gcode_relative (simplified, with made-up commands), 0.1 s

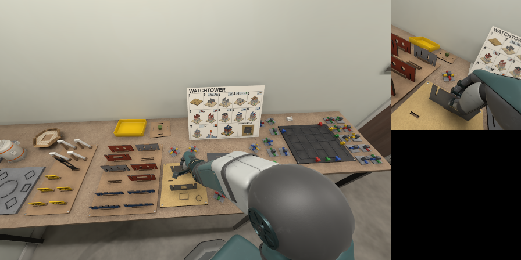R 145 535 54, -26 21 -94, 59 81 2, 0, tips 15 40 123, 24 52 125, 7 52 125. Base. Head 52 50. Camera -13 234 732, 39 51 -77, 79 -61 0

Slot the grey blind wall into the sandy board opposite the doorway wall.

G91 G1 X0.0 Y0.1 Z-0.8
